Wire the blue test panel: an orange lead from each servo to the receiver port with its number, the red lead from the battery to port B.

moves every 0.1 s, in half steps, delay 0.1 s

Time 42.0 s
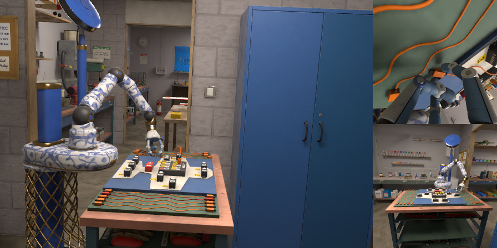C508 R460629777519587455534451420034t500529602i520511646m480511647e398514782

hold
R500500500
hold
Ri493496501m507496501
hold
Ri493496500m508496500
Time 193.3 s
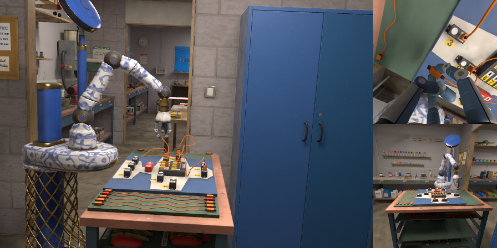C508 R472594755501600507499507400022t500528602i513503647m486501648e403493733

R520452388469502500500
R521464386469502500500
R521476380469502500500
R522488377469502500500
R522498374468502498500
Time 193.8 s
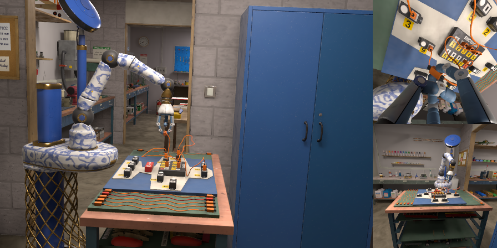C508 R477583724500598481497481402022t500528602i513503647m486501648e401491731

R522502374468502498500
R522504374469502500500
R522506374469502500500
R522508374469502497500
R521510373469502497500
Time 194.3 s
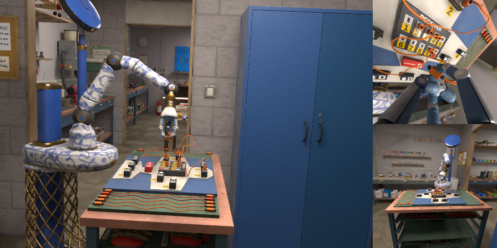C508 R482584690500589455495455411022t500528602i513503647m486501648e407494728

R521512373469500497500
R522514374469500497500
R522516374469502497500
R522520374469502497500
R518528380469500497500
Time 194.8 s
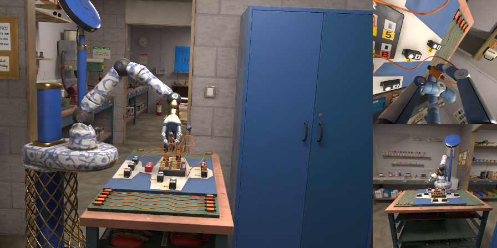C508 R488587653500573431491431428022t500528602i513503647m486501648e421504724

R516538389469500497500
R515550408472500497500
R513560427477498498500
R508568450483498498500e548562499
R503572469487498497500e542560502
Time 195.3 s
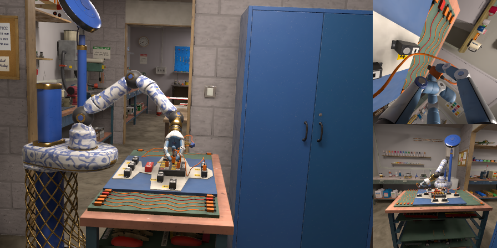C508 R491599631501556417490418444022t500528602i513503647m486501648e435519723

R501566486492498499500
R501552494
R500534500499500498500
R500522500
R500512500
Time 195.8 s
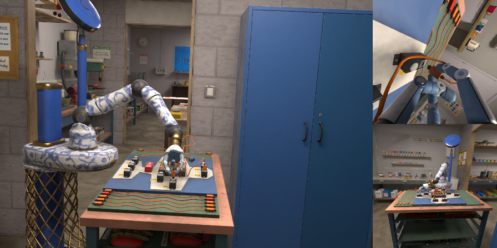C508 R492611629502553415489416447022t500528602i513503647m486501648e441528724

hold
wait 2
R498502501
R500504503500502500500
R500506503
R500506503500502500500
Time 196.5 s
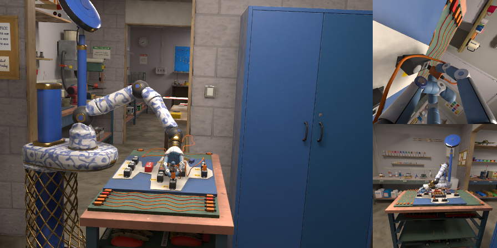C508 R492612629501553415489416447022t500528602i513503647m486501648e442530724

R498508501
R498510501
R500512500
R500514500
R500518500
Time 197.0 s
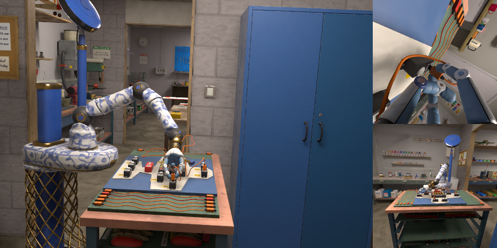C508 R491614630501553415488416447022t500528602i513503647m486501648e442531724

R500522500500500500500
R500524500
R500522500
R500514500
hold
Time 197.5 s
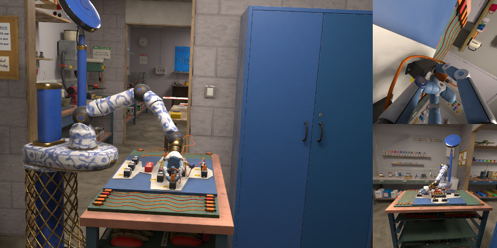C508 R491618630501552415488416448022t500528602i513504647m486506649e444534725

R499504498
R499498498
R500498497
hold
hold
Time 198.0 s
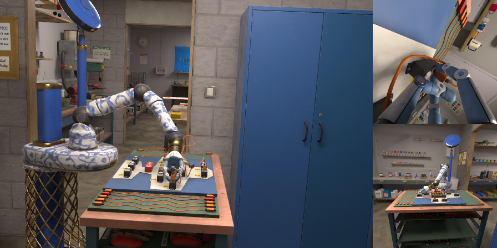C508 R491618630501553415488416448022t500528602i513502647m486505648e443534725

Ri503503499m496503500
Ri506504500m493504500
Rt500500499i506504499m494504499
Ri507503499m493504500
Rt500500501i505505500m498502499
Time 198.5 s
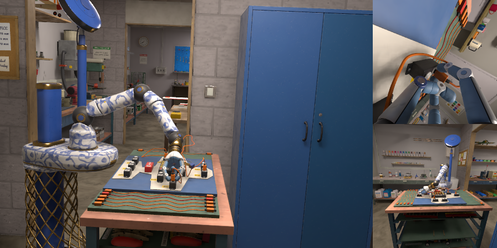C508 R491618630501553415488416447029t500528602i517505646m481508648e444534725

Rt500500501i502504501m500502499
Ri500504501m502501499
hold
hold
hold
hold
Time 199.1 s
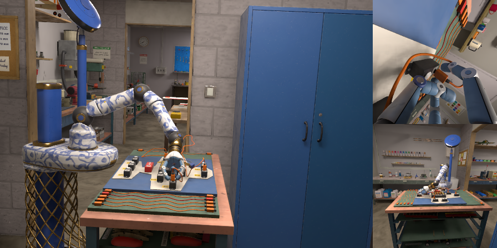C508 R491618630501553415488416447034t500528602i520511647m480511647e444534725

R500488500
R500478500
R499472498
R499472496
R498474494
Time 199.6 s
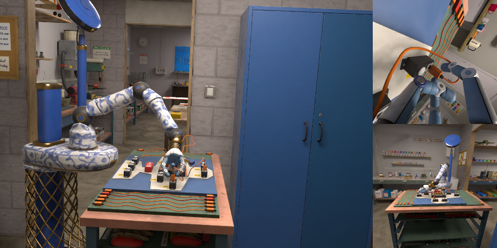C508 R491613630501553415488416447034t500528602i520511647m480511647e442531725

R498480494
R499488496
hold
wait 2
Ri493497501m507497501
Rm508496500
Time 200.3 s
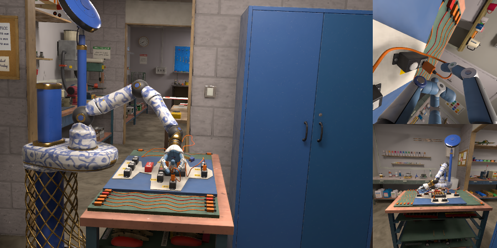C508 R491610629501553415488416447034t500528602i520511647m480511647e441528724

Ri492496500m508496499
Ri490495497m510494497
Ri490494497m510494497
Ri492495497
Ri492495497m508496497
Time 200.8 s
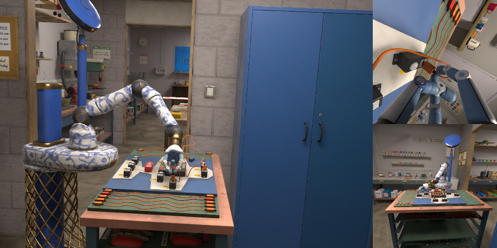C508 R491610629501553415488416447017t500528602i509505646m491505646e441528724

Ri489494495m512495495
Rt500500498i488494494m513495493
Ri486494493m514495492
R500502500i485495491m515495491
Ri484496491m516496491
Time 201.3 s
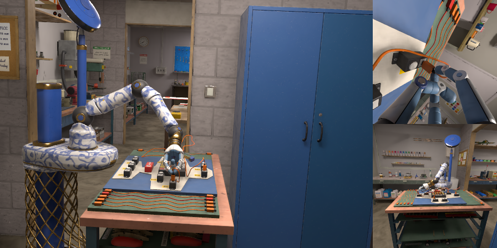C508 R491610629501553415488416448015t500528601i509503647m492503646e441528724

Ri485495491m515496491
Rt500500501i485494491m515495491
Rt500500502
hold
hold
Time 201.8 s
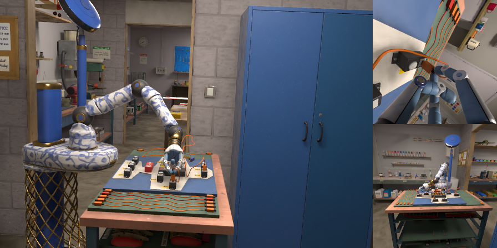C508 R491609629501553415488416448014t500528602i508502646m492502646e441528724

Rt500499498
Rt500499497
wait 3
Rt500500501i488495493m512496493
Ri487495492m512495492
Rt500501502
Rt500501502
